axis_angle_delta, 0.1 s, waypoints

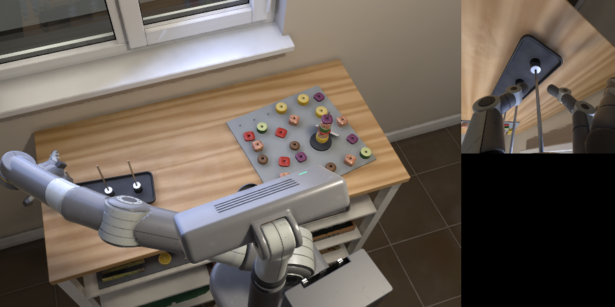R 657 406 945, 19 -36 -91, 96 27 9, 36, tips 0 -31 176, 30 125 157, 0 28 178, -30 125 157. Base. Camera -228 314 2266, 48 -26 -84, -48 -88 0

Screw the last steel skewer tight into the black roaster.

position: -0.3 -0.1 -3.2; rotation: -0.11 -0.10 0.99 32.1; thumb: 0.0 0.0 0.0; index: 0.0 0.0 0.0; middle: 0.0 0.0 0.0
base: 0.0 0.0 0.0
